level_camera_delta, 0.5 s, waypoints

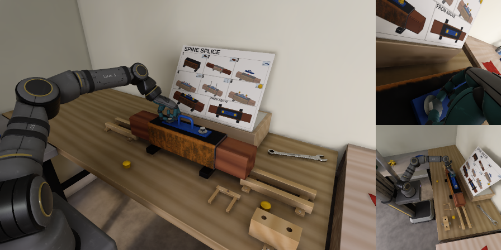R -76 396 751, 0 100 0, 99 0 -11, 7, tips 13 25 90, 15 52 92, 6 37 53. Base. Camera 1348, -1 48 88, 100 2 0

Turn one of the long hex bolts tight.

R502496503499371501508t499495501i499506500m500500502 B500500500
